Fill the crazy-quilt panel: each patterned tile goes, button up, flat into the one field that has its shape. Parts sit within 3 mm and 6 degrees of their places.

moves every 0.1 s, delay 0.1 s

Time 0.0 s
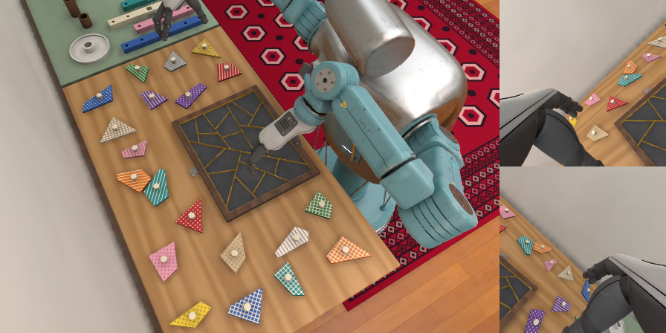C561 R455674449500600500413500450096t515488623i521606624m504606625e489668519 L513681357500600500587500550096t515512623i521394624m504394625e576648311

hold
R501498500 L500498500
R501492501e497499497 L501492501e495501499
R502485501e496494496 L502485501e493499500
R502479501500500501500e496489495 L502479501500500501500e495494501
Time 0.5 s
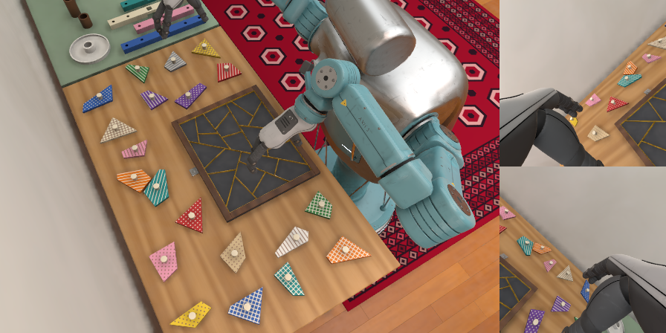C561 R455672449500600500413500450096t515488623i521606624m504606625e488668518 L513678357500600500587500550096t515512623i521394624m504394625e576648311

R501474501e497485493 L502475501e496490503
R500474500e498483493 L500475500e497488504
R500478500e499483495 L499478500e499487504
R500480500e500484497 L500479500e500486504
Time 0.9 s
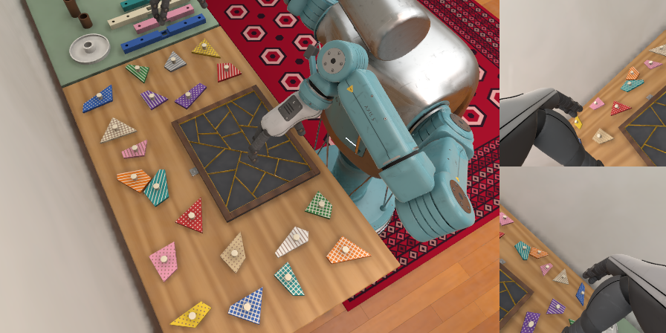C561 R456661449499600500413499450096t515488623i521606624m504606625e487662516 L513668357499600500587501550096t515512623i521394624m504394625e574644311

R500479500e501483497 L501479500e500486504
R500480500e502483498 L500480500e501486503
R500479499e501482497 L499480500e500485504
R499479499e501482497 L499479500e501484504
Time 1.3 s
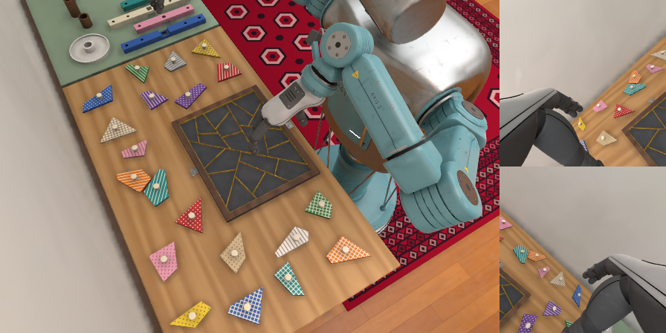C561 R456653449499600500413499450096t515488623i521606624m504606625e488654514 L514659357499600500587501550096t515512623i521394624m504394625e574638313

R499478500e502481497 L500478500e501484504
R500479500e501482496 L500479499e500486504
R500480500e501484496 L499480499e499487504
R499480499e500484495 L499480499e499487504
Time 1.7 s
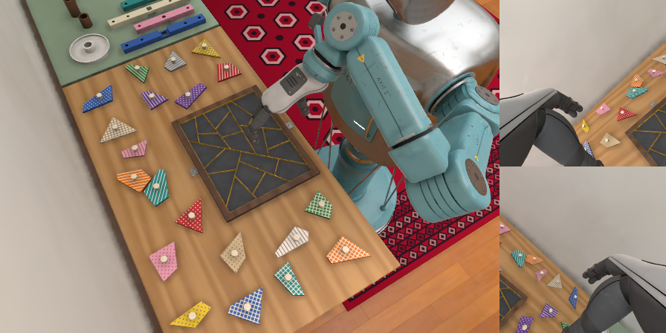C561 R456644449499600500413499450096t515488623i521606624m504606625e488646513 L513650357499600500587501550096t515512623i521394624m504394625e575632314

R499481499e500484494 L499481500e498488504
R499485499500500499500e501486496 L499484500e498490503
R498491499e499493496 L499491499500500499500e496498502
Re497501495 L499497499e494504502
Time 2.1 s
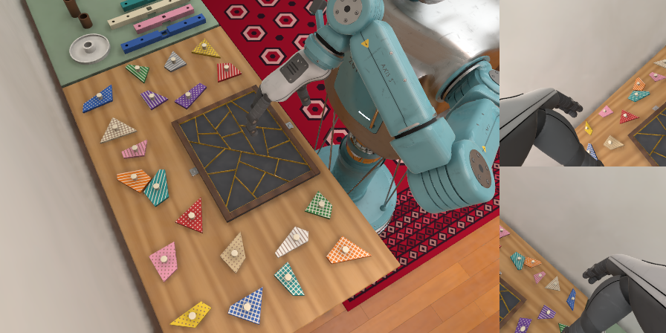C561 R455636449500600500413500450096t515488623i521606624m504606625e488640511 L513643357499600500587501550096t515512623i521394624m504394625e574627316

Le496503502
hold
R501499500
hold
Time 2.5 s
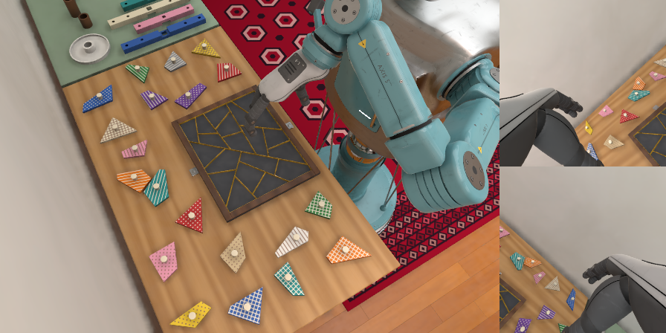C561 R455636449500600500413500450096t515488623i521606624m504606625e487640509 L513643357500600500587500550096t515512623i521394624m504394625e573628316

Rt500501500i500499500m500499500 L500500500t500499500i500501500m500501500
R499502501500499500500t500506501i500494501m500493500 L500502499500501500500t500494501i500506501m500507500
R498505503500498500500t500511501i500489501m500488500e504501508 L502504497500502500500t500489501i500511501m500512500e507500495
R495515507500495500500t500515501i500486501m500488500e508504517 L506510491500505500500t500485501i500514501m500512500e514505488
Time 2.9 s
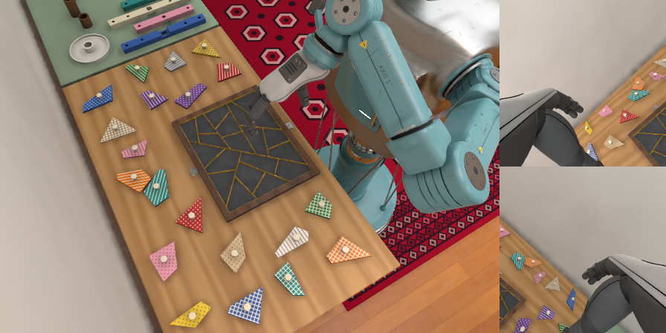C561 R455637449500600500414500449095t515492624i521601625m504602625e488641510 L513643356500600500587500549095t515508624i521399625m504398625e573628316

R492526512500491500500t500513500i500488500m500488500e513512526 L510517485500509500500t500487500i500512500m500512500
R489535515500488500500t500512500i500489500m500488500 L513523479500513500500t500488500i500511500m500512500
R487540517500487500500t500512500i500489500m500488500 L515526476500515500500t500488500i500511500m500512500
R487542518500486500500t500513500i500488500m500488500 L516528475500516500500t500487500i500512500m500512500
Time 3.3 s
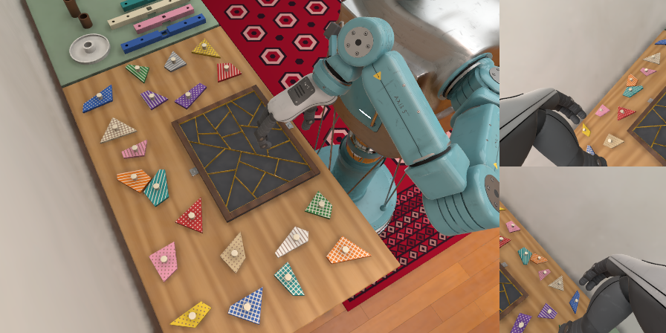C561 R451649454500600500421500438063t515508624i521586626m504587625e492645518 L517651350500600500593500536064t515492624i521414625m504413625e581633309

R487542519499486500500t500512500i500489500m500488500 L516529475500516500500t500488500i500512500m500512500
R486542519499486500500t500510500i500488500m500488500 L516528476500515500500t500490500i500512500m500512500
R486542519500486500500t500509500i500494500m500489500 L516528475500515500500t500491500i500506500m500511500
R486543518500485501500t500502500i500494500m500495500 L516528475500516500500t500498500i500506500m500505500
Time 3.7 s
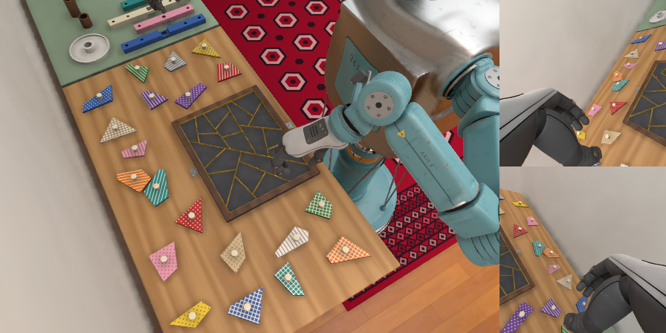C561 R445667461500600500436500424035t515521624i521571626m504572625e499651529 L524663340500600500599500514035t515479624i521429626m504428625e597645301

R487543518500485501500t500503500m500497500 L516529475500516500500t500497500m500503500
R487543518500486500500t500503499i500496499m500498499 L515528476500515500500t500497499i500504499m500502499
R486542518500486500500t500499500i500499500m500499500 L515528475500515500500t499500500i500501500m500501500
R486542518500486500500t500502500i500498500m500499500 L515529475500516500500t500498500i500502500
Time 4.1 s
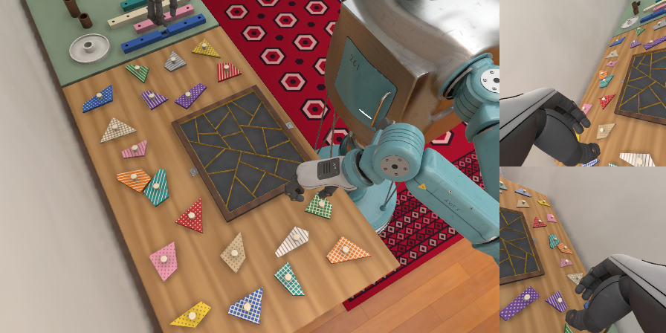C561 R439684469500600499453500412026t515526624i521567625m504567625e503654533 L531675329499600500600501492026t515474624i521434625m504433625e614653298

R486543518501485500500t501509498i500494498m500497499 L516529475500516500500t501492498i500506498m500503499
R486543519501485501500t500502500i501500500m500499500 L516528475500515499500t500499500i500499500m500499500
R486543518500485501500i500502500m500501500 L516528475500515499500i500498500m500499500
R487543518500486500500 L515528475500516500500t499503501i500496501m500499501
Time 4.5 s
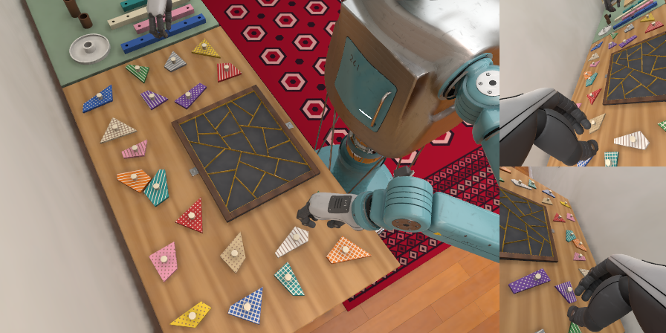C561 R433702477500600500472500404020t516530624i521564625m504565625e501659531 L538687319500600500595500470021t516471624i521436625m504434625e627656299

R487542518501486500500 L515529475499516500500
R487540517501486501500 L515528476499515500500
R488537516501487501500 L514525478500514500500
R491527512501490500500 L510518484500511500500
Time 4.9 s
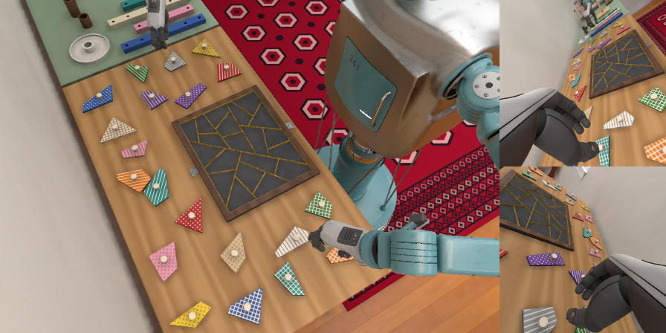C561 R427722484500600499494499400025t515527624i521567625m504567625e494668519 L545700308500600500585501448025t515473624i521433625m504433626e634658301

R495516507501494500500 L506511491499506500500
R498507503 L503504496499503500500
R499502502
L500500500
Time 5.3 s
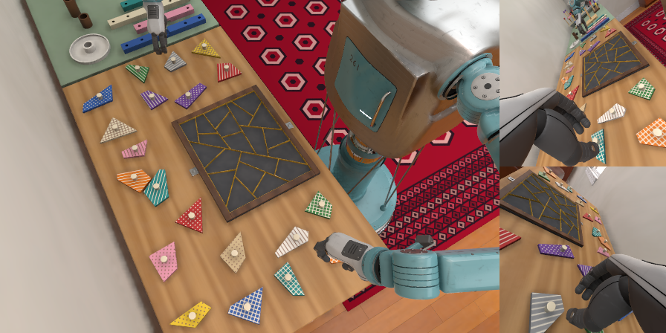C561 R426726486500600500500500400025t515527624i521567625m504567625e492669515 L546702305499600500582500442025t515473624i521433625m504433626e634658301

hold
hold
R506515501
R511529501
R512534501
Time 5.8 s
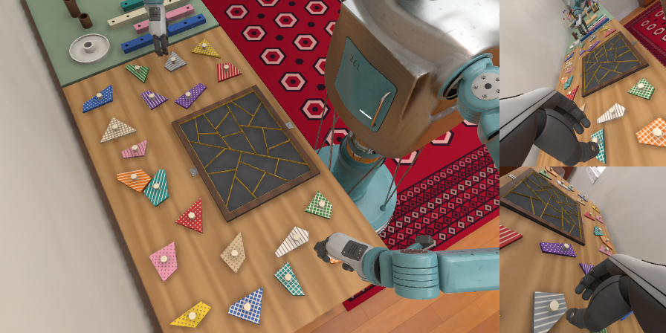C561 R428732486500600500500500400025t515527624i521567625m504567625e493672516 L546703305499600500582500442025t515473624i521433625m504433626e634658301

R508527501
R504516501
R501506500
hold
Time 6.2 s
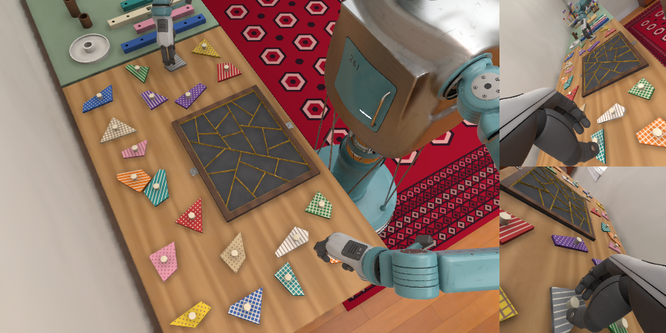C561 R430739487500600500500500400025t515527624i521567625m504567625e495675517 L546703305499600500582500442025t515473624i521433625m504433626e634658301

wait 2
R500500500
R500501500
R500502500499500500500
R500503500
R500503500
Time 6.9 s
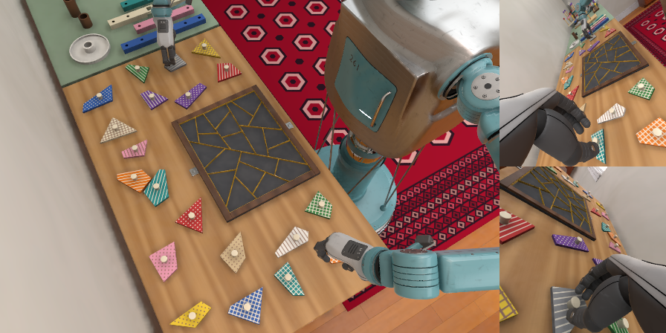C561 R430740487500600499500499400025t515527624i521567625m504567625e495675516 L546703305499600500582500442025t515473624i521433625m504433626e634658301

R500503500
R500503500
R500503500
R500503500
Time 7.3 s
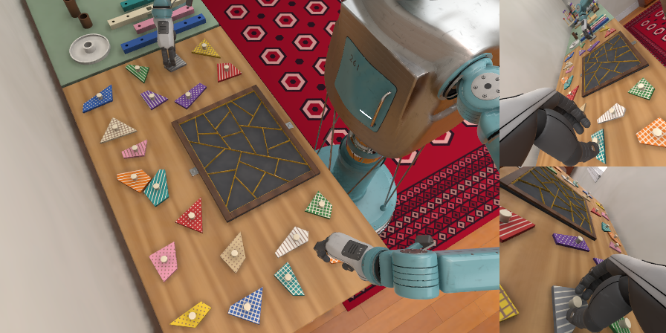C561 R430741487500600499500499400025t515527624i521567625m504567625e494676516 L546703305499600500582500442025t515473624i521433625m504433626e634658301

R500503500
R500503500
R500503500
R500500500
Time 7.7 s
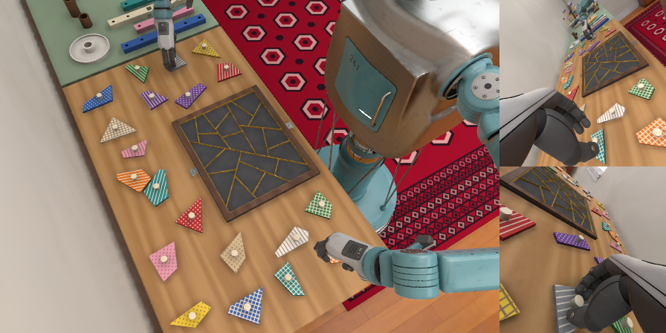C561 R430742487500600499500499400025t515527624i521567625m504567625e494676515 L546703305499600500582500442025t515473624i521433625m504433626e634658301

hold
hold
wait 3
Rt500504500i500497500m500496500
R500499500501500500500i500496500
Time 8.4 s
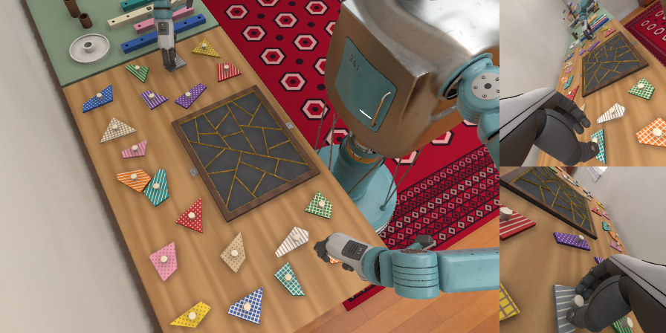C561 R430742487500600499500499400025t515527624i521567625m504567625e494676515 L546703305499600500582500442025t515473624i521433625m504433626e634658301

Rt500505500m500495500
Rt500504500i500496500m500495500
Rt500504500i500496500m500495500
Rt500504500i500496500m500495500
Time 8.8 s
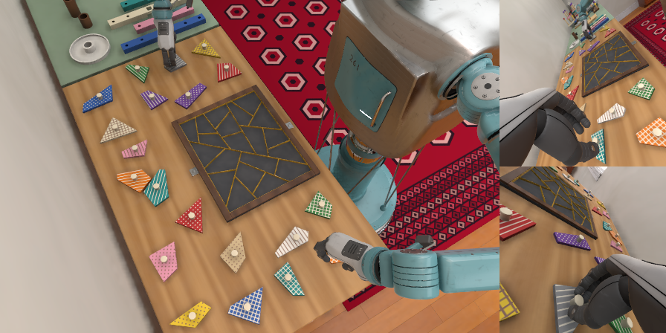C561 R430742487500600500500500400014t515532624i521562625m504561625e494676515 L546703305499600500582500442025t515473624i521433625m504433626e634658301

Rt500504500i500496500m500495500
Rt500499500i500501500m500495500
Ri500501500m500495500
R500497500m500495500
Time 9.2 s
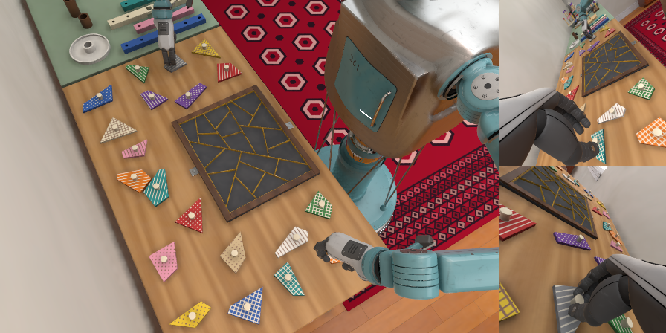C561 R430742487500600500500500400010t515533625i521561625m504555625e494676515 L546703305499600500582500442025t515473624i521433625m504433626e634658301

R500490500t500504499i500497499m500500499
R501481498t500506499i500496499m500501499
R504474494
R511474485500502500500
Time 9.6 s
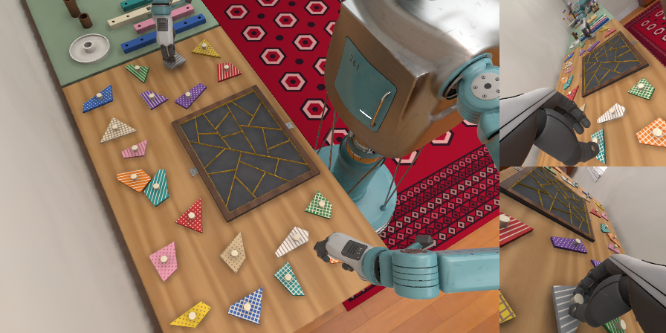C561 R431736486500600500500500400007t515535624i521560625m504554625e495674517 L546703305500600500582500442025t515473624i521433625m504433626e634658301

R521478471500504500500
R530486458499505500500t501503499
R536493451499505500500
R538499448499506500500
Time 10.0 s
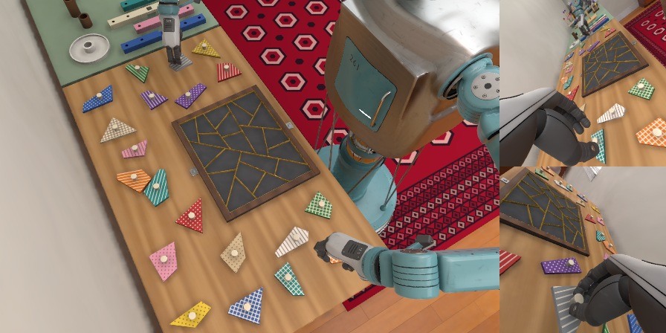C561 R440729473499600501494501400007t515535624i521560625m504554625e500669527 L546703305499600500582500442025t515473624i521433625m504433626e634658301

R539500447499506499500
R539500446499506499500e499499499
R538500447499506499500
R538500447499506500500
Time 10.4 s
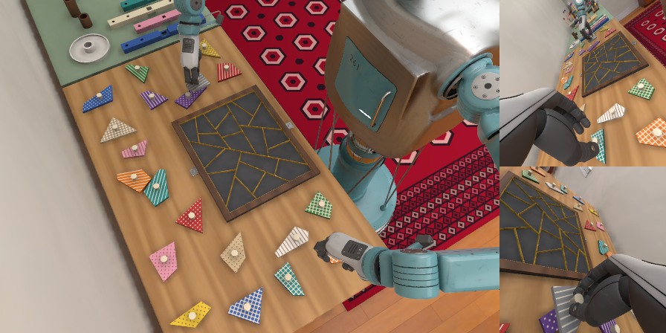C561 R456729452500600501485501401007t515535624i521560625m504554625e503668530 L546702305500600500582500442025t515473624i521433625m504433626e634658301

R538500447499506500500
R537500448499506500500
R535502450500506500500
R530508458500505499500
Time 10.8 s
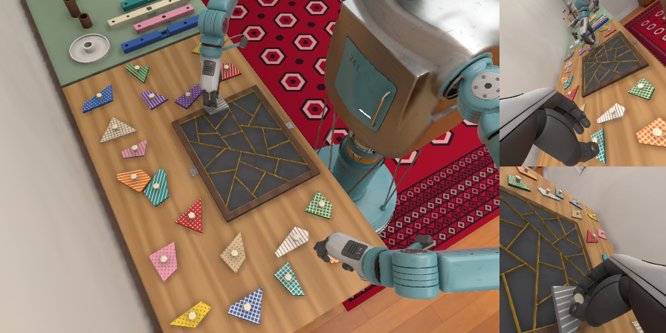C561 R474729427499600500476500403007t515535624i521560625m504554625e498676520 L546703305500600500582500442025t515473624i521433625m504433626e634658301

R521515471499504499500
R512519484
R505518494500501500500
R501512499
